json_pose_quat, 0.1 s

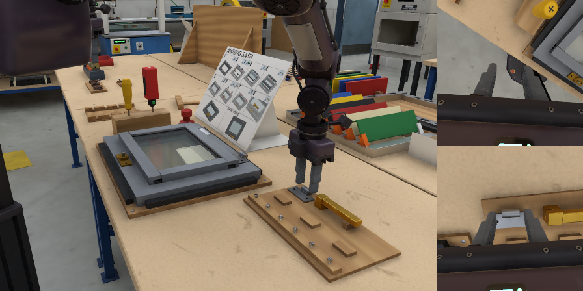R 409 -482 37, 0 0 -100, -51 -86 0, 41. L 384 245 268, 0 1 -100, -1 -100 -1, 40. Base. Camera -361 -764 452, 76 53 -37, 57 -82 0
{"right": {"position": [0.409, -0.482, 0.037], "rotation": [0.001, -0.965, 0.263, -0.001], "gripper": 0.041}, "left": {"position": [0.384, 0.245, 0.268], "rotation": [0.003, -1.000, 0.005, 0.001], "gripper": 0.040}, "base": [0.000, 0.000, 0.000]}

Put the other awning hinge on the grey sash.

{"right": {"position": [0.409, -0.482, 0.031]}, "left": {"rotation": [0.002, -1.000, 0.005, 0.001]}}
